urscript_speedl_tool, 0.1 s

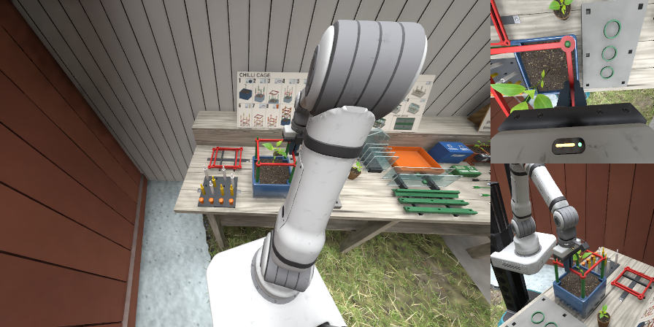R 206 493 515, 0 100 -1, 100 0 -2, 7. Base. Head -18 48. Camera 735, 0 74 67, 100 0 0

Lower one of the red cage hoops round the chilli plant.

speedl(in_tool([0.001, 0.001, 0.007, 0.00, 0.00, 0.00]), a=5)
rq_move(255)
set_base([0.000, 0.000, 0.00])
set_head([0.00, 0.00])
